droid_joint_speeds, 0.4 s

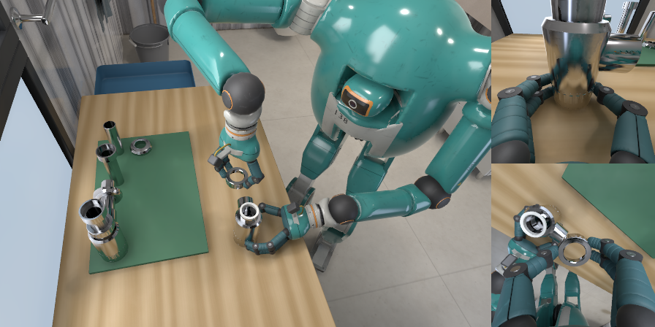R joints 105 65 -79 109 -83 83 -19, 470 -164 921, 0 1 -100, -8 -100 -1, 41, tips 0 -28 144, 12 28 146, -12 31 146. L joints 28 8 -30 101 -155 30 -106, 504 -95 785, 65 -71 -27, -74 -67 -1, 54, tips 0 36 145, 12 -36 146, -12 -35 146. Torso joints 431. Base. Camera 853 57 1508, -56 -30 -77, -55 83 7

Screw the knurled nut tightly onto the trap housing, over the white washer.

[0.11, -0.39, -0.06, -0.27, 0.00, 0.00, 0.13, 0.79, 0.000, 0.000, 0.000, 0.000, 0.000, 0.000, 0.000, 0.000, 0.000, 0.00, 0.00, 0.00, -0.01, 0.00, -0.01, 0.00, 0.69, 0.000, 0.000, 0.000, 0.000, 0.000, 0.000, 0.000, 0.000, 0.000, 0.002, 0.000, 0.000, 0.000]
